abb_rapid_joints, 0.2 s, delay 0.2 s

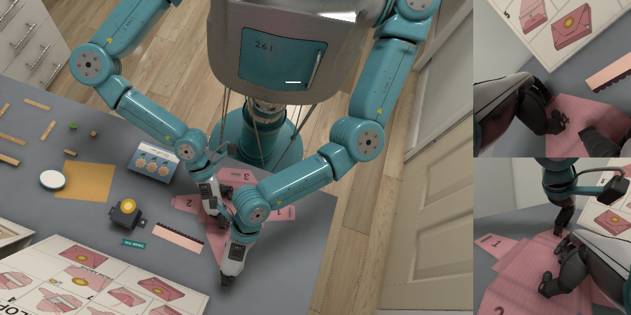R joints 65 39 -94 105 21 -38 98, 474 -45 819, -6 50 -86, 99 12 0, 28, tips 16 18 107, 16 77 108, 6 44 74. L joints 63 -3 -70 54 20 -64 58, 610 -20 817, -1 0 -100, -100 3 1, 18, tips 17 -25 106, 17 -72 108, 6 -43 74. Torso joints 310. Base. Camera 718 -29 1733, -40 -3 -92, -19 98 5
T_ROB_R: MoveAbsJ [64.9,39.1,-94.5,104.8,21.1,-37.8,97.6], vmax, fine, tool0;
T_ROB_R: g_MoveTo 27.5;
T_ROB_R: Set_thumb [15.6,17.7,106.5];
T_ROB_R: Set_index [16.0,76.8,107.6];
T_ROB_R: Set_middle [6.1,43.6,74.2];
T_ROB_L: MoveAbsJ [63.4,-2.5,-69.6,53.9,20.2,-63.9,58.5], vmax, fine, tool0;
T_ROB_L: g_MoveTo 17.7;
T_ROB_L: Set_thumb [17.3,-24.8,106.4];
T_ROB_L: Set_index [16.7,-71.5,107.9];
T_ROB_L: Set_middle [6.3,-43.4,74.3];
Set_torso [310.5];
Set_base [0.0,0.0,0.0];

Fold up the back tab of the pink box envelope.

T_ROB_R: MoveAbsJ [64.4,39.0,-94.6,104.4,20.5,-37.6,97.7], vmax, fine, tool0;
T_ROB_R: g_MoveTo 29.7;
T_ROB_R: Set_thumb [13.8,16.6,107.3];
T_ROB_R: Set_index [15.2,78.4,108.6];
T_ROB_R: Set_middle [6.2,43.6,74.3];
T_ROB_L: MoveAbsJ [64.5,-1.2,-72.0,56.4,22.3,-65.2,60.3], vmax, fine, tool0;
T_ROB_L: g_MoveTo 0.0;
T_ROB_L: Set_thumb [17.5,-31.1,104.3];
T_ROB_L: Set_index [17.7,-64.5,105.4];
T_ROB_L: Set_middle [6.3,-43.4,71.3];
Set_base [0.0,-0.1,0.0];
